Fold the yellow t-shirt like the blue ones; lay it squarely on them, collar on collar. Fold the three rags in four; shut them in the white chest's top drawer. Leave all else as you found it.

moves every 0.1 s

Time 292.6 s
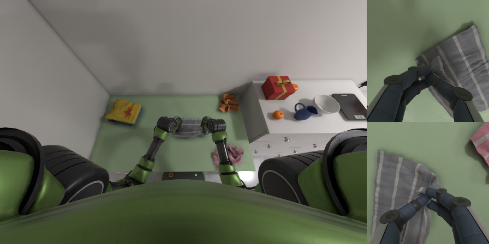C564 R535706336500600500536500407000t500493645i512505647m488504646e555654233 L485704335500600500561500579000t500503645i512495647m488499646e438655242 E500564

R501502516 L501500523500497500500
R501503516 L501503522500497500500
R501505515500501500500 L501506522501497500500
R501506515 L501507522501497500500
R502508515500501500500 L501509521
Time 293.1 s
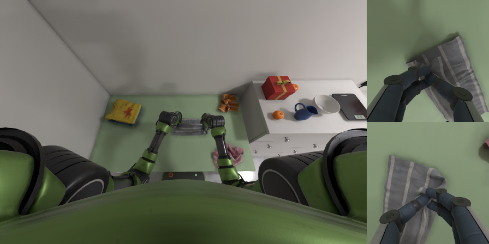C564 R536708343500600500534500406000t500493645i512505647m488504646e554655240 L485706345500600500557500582000t500503645i512495647m488499646e442655250 E500564

R502509515 L500511521500498500500
R501510515500501500500 L500512520500498500500
R500510515 L500512519500498500500
R500511514500501500500 L501513518
R501511513 L501514517501499500500
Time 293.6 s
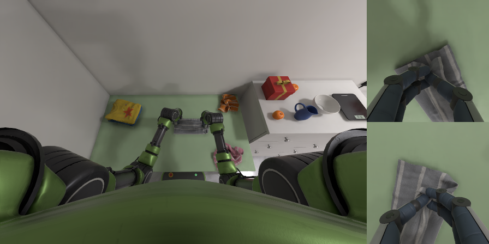C565 R536713350500600500533500406000t500493645i512505647m488504646e553655247 L486712354500600500555500583000t500503645i512495647m488499646e445655258 E500564

R501511512501501500500 L500515515501499500500
R500510510 L500513513
R500508507500501500500 L499511509500499500500
R500506505500501500500 L499507507
L500504503
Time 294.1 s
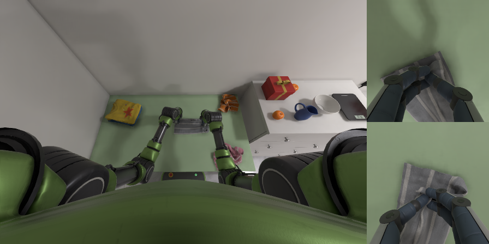C565 R536718354500600500531500405000t500493645i512505647m488504646e552655251 L486718360500600500554500584000t500503645i512495647m488499646e447654263 E500564

hold
L500500499
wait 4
L499500499
hold
hold
R500502501 L499502501
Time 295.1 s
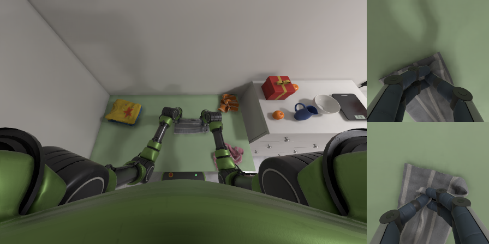C565 R536718354500600500531501405000t500493645i512505647m488504646e552655252 L486718360500600500554500584000t500503645i512495647m488499646e447654264 E500564

R500505503 L499505501
hold
R500502501 L499502500
hold
hold
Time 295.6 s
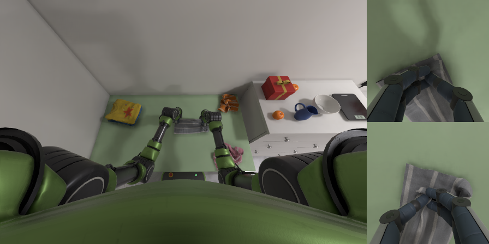C565 R536719355500600500531501405000t500493645i512505647m488504646e552655253 L485719360500600500554500584000t500503645i512495647m488499646e447654264 E500564

hold
Rt500517491i500486493m500489494 Lt500483490i500513493m500510494
Rt500504496i500499497m500501498 Lt500498496i500501497m500497498
Rt500489499i500513499m500514500 Lt500515500i500487500m500483501
Rt500483501i500518500m500519501 Lt500521501i500482501m500481501
Rt500482502i500519501m500519502 Lt500522501i500481501m500482501
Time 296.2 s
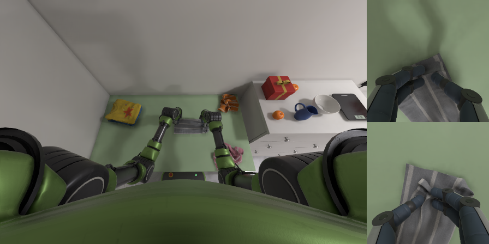C565 R536719355500600500531501405011t500485644i512513646m488514646e552655253 L485719360500600500554500584010t500514645i512486646m488488646e447654264 E500564

Rt500490501i500511501m500510501 Lt500511500i500490500
Rt500497500i500504500 Lt500503500
hold
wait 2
R500497500 L500497500
R500493500 L500493500
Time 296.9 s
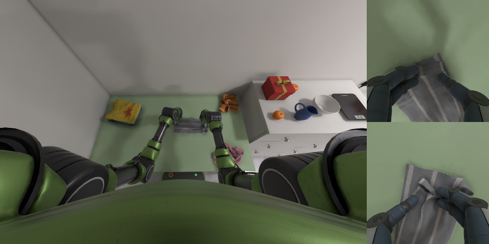C565 R536719355500600500531500405031t500476646i512523647m488523647e552655253 L485719360500600500554500584030t500524646i512477646m488477646e447654264 E500564

R501488501 L499489501
R501485501 L498485501
R502483502500499500500 L497482501500501500500
R503483502500498500500 L495481500500503500500
R505484502500497500500 L492480500500504500500
